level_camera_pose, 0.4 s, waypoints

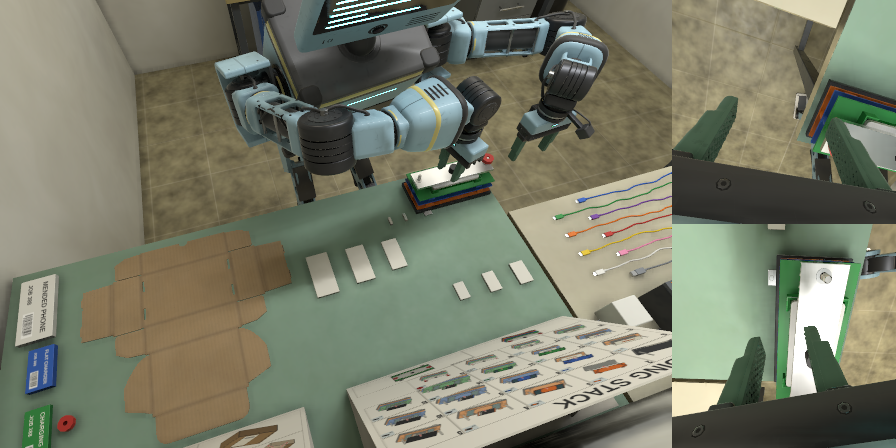R 269 719 594, 0 100 0, -54 0 84, 36. L 482 729 667, 0 100 0, -93 0 -37, 80. Base. Camera 867, 0 85 52, 100 0 0
R567680399500600500446500584036 L621682417500600500407500463080 B500500500

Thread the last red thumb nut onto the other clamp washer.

B507435499
